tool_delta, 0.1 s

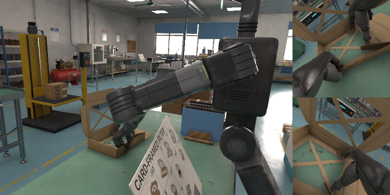R -101 467 1082, -4 99 -14, -86 3 52, 96, tips 15 -12 123, 24 106 124, 6 106 126, -10 40 66, -22 40 59. L -83 484 925, 19 98 3, 87 -15 -46, 0, tips 13 -40 123, 20 -50 124, 6 -51 123, -10 -43 56, -22 -41 51. Base. Camera 502, 1 23 97, 100 -4 0

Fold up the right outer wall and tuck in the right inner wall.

R456492492505495497500t501501500i500500500m500500500r500500500l500500500 L495502514499499499500t507464480i499514493m498514492r500500500l501500500 B500500500
